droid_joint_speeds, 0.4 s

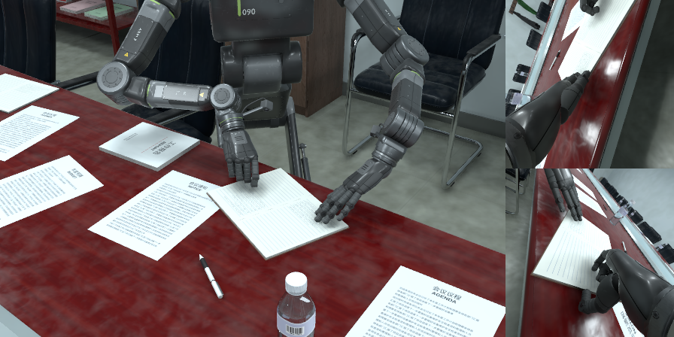R joints 38 37 -70 112 3 -66 66, 449 -90 2, 18 3 -98, 97 18 18, 27, tips 17 18 106, 16 75 107, 6 44 74, -10 40 66, -21 39 60. L joints 56 24 -55 54 82 -56 -75, 607 150 -9, 24 6 -97, -15 99 2, 31, tips 56 -104 74, 26 -146 94, 4 -155 99, -18 -145 98, -39 -121 88. Torso joints 287. Camera 1675 -189 796, -85 8 -52, 11 99 -4

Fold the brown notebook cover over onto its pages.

[0.01, 0.00, 0.00, 0.00, 0.01, -0.01, -0.01, 0.73, 0.000, 0.000, 0.000, 0.000, 0.000, 0.000, 0.000, 0.000, 0.000, 0.000, 0.000, 0.000, 0.000, 0.000, 0.000, 0.00, 0.00, 0.00, 0.00, 0.00, 0.00, 0.00, 0.84, 0.000, 0.000, 0.000, 0.001, 0.006, 0.003, 0.000, 0.006, 0.006, 0.000, 0.000, 0.000, 0.000, 0.000, 0.000, 0.000]
